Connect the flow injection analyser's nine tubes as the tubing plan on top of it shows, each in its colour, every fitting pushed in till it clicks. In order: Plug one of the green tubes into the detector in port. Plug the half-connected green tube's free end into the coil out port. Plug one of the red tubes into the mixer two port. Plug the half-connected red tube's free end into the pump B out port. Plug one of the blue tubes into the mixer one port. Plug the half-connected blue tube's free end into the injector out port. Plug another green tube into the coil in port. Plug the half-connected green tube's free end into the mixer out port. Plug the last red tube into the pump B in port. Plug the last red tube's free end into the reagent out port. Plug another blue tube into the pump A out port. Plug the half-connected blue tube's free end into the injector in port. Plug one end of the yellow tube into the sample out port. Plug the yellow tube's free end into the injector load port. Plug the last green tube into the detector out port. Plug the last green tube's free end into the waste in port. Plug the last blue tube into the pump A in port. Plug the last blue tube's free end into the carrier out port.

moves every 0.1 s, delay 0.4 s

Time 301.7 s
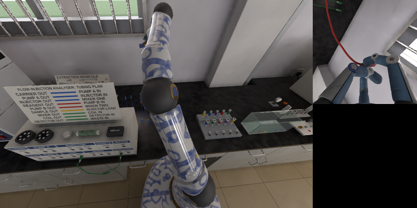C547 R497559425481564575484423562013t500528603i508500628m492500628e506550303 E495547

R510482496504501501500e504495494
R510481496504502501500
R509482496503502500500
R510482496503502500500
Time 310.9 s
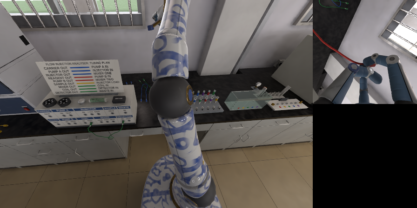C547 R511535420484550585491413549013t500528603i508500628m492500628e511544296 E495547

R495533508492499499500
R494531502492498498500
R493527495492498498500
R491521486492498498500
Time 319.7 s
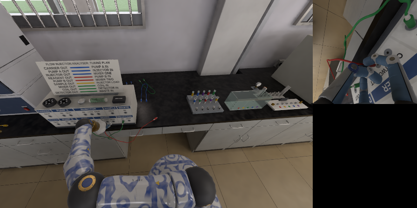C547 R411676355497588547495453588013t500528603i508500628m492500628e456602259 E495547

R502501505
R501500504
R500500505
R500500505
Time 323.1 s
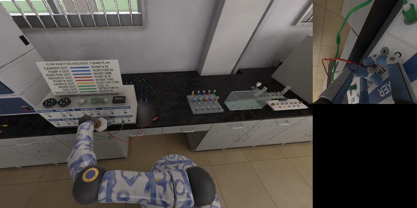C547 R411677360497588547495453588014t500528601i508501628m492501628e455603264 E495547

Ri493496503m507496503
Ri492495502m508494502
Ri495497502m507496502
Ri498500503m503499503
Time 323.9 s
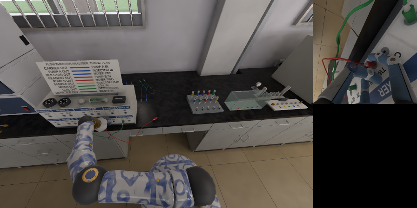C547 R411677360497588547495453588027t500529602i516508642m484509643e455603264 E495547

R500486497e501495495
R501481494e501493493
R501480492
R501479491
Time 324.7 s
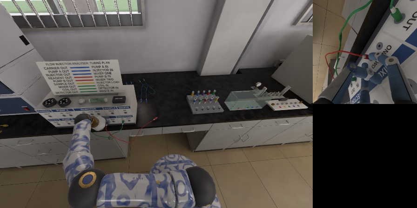C547 R411670358497588547496453588028t500529602i517509646m484509647e456600261 E495547

hold
R504492500500501500500t500488515i486492486m514492486
R510486499500502500500t500468528i491495486m509495486
R525489497499506500500t500463525i499500489m500500489
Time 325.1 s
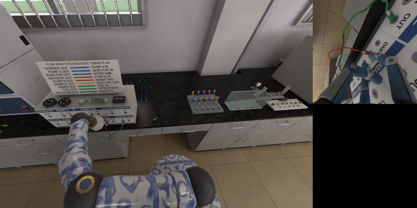C547 R412665355497588547495453588028t500529602i517509646m484509647e457597258 E495547

R539496496499509500500t500468514i508505496m491505496e505490485
R548499495499511500500t500480509e505491483
R553499494499512500500t500489504i504503500e506490484
R556500494498513500500e507488486
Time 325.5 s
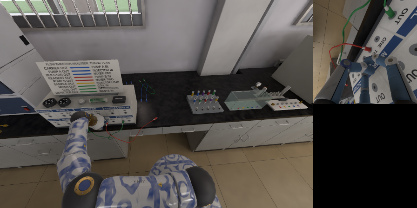C547 R415661355498588547498453588001t500509622i508503634m493503635e458595257 E495547

R555500495498514500500e506490490
R555500494498514499500t500499500e505491492
R555500494499513499500e505491494
R555499494499513499500e505491496
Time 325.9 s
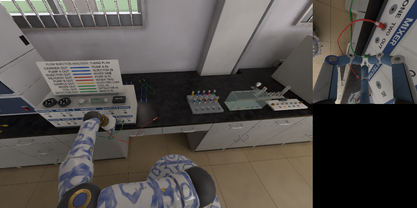C547 R436661353505589545512455588018t500484632i515509632m485508632e460589251 E495547

R555499495498513499500e504492499
R555499495498513500500e503492502
R556500495499514500500
R554500496499514499500
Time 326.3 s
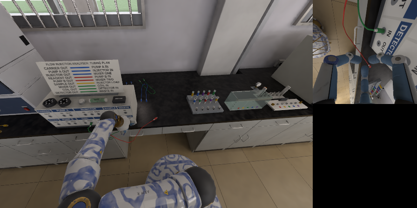C547 R456661351511590542527456586020t500482633i516509633m484509632e463584247 E495547

R550501500498514499500
R538504513498516500500
R525507527498517501500e488515541
R511510540498517500500
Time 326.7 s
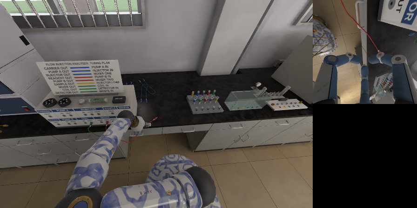C547 R483661348519591537545459579020t500482633i516509633m484509632e465580248 E495547

R501512549499516500500
R498512553500513501500
R498513551500508501500
R498514540500504501500e502520540
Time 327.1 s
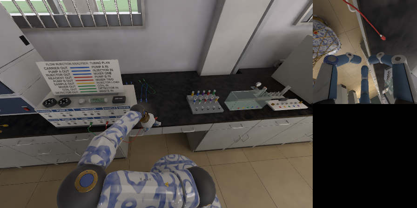C547 R497663356526592529562461568020t500482633i516509633m484509632e463580259 E495547

R498517528501502501500
R498520515
R499520506501500501500
R499513501
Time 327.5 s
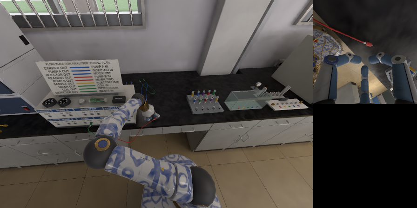C547 R496669376531593522573462557020t500482633i516509633m484509632e461591283 E495547

hold
hold
hold
hold
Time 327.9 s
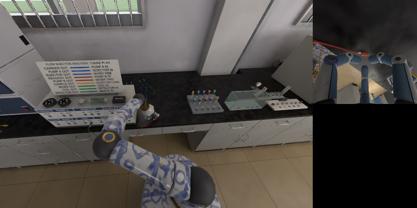C547 R496677382530593522574463555020t500482633i516509633m484509632e461597291 E495547

Rt500505504
Rt500512504
Rt500519495
Rt500523485
Rt500522483
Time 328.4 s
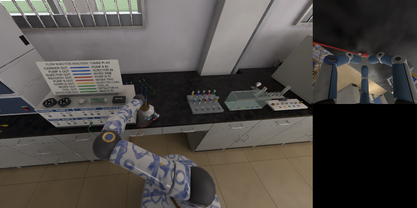C547 R496677382530593522574463555020t500482633i516509633m484509632e461598291 E495547

Rt500520481
Rt500517481
Rt500512485
hold
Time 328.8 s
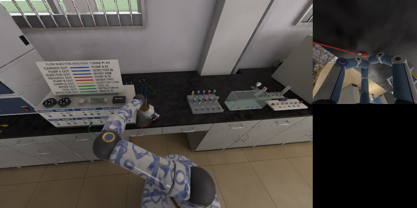C547 R496677382530593522574463555012t500506626i516509633m484509632e461598291 E495547

hold
R504499495
R509497489
R512496484
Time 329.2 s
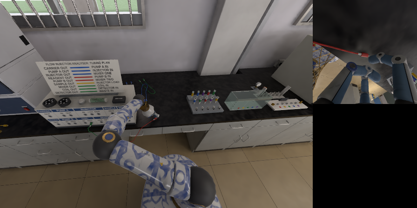C547 R496677382530593522574463555026t500527604i516509633m484509632e461598291 E495547

R514496481
R513497482e498494487
R511497486t500500498
R506498492
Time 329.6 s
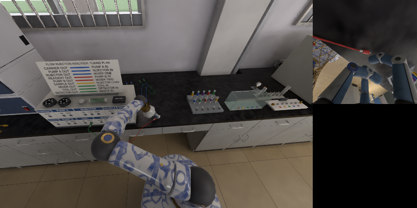C547 R497677380530593522574463556027t500528602i516509633m484509632e461596290 E495547

hold
hold
Rt500500501
R500501501
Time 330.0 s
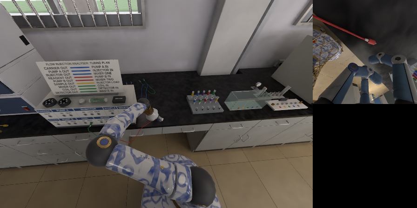C547 R503675373530593523574463556027t500528601i516509633m484509632e461593285 E495547

R496505505500498500500t500500502
R492510509500496500500
R488515514500494500500
R487519515500493500500
R490519512500494500500t500500498
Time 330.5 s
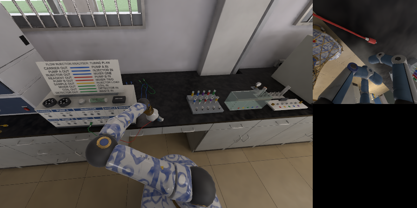C547 R503676373530593522574463556027t500528601i516509633m484509632e460593285 E495547

R494519507
R497516503501498501500
R499512501e499507502
R500506500t500500501
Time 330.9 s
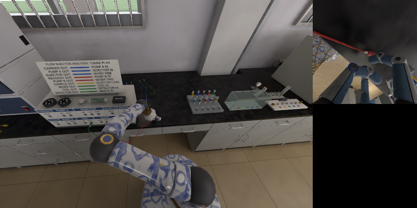C547 R498683378528593525569463562027t500528603i516509633m484509632e460596288 E495547

R500501499500500500500
Rt500500501
Rt500500501
hold
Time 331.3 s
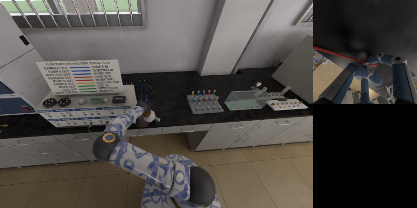C547 R496689380527593526568462563027t500528601i516509633m484509632e460600291 E495547

hold
Rt500500499i492495502m508496502
Rt500500498i486492490m513493491
Ri486492489m514492489
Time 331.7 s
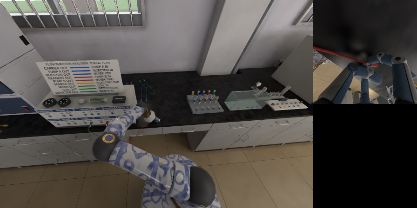C547 R496689379527593526568462563027t500528602i516509633m484509632e460600291 E495547

Ri486493487m513492487
Rt500500501i486496487m514496487
Ri485499487m516499487
Rt500500502
Ri485500489m515500489
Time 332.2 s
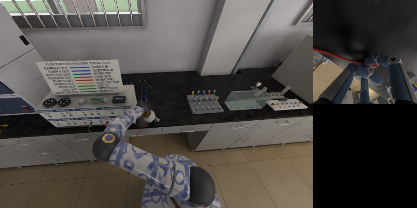C547 R496689379527593526568462563015t500528601i509503630m491504630e460600291 E495547

hold
hold
R501489497499497500500
R502478494499494501500
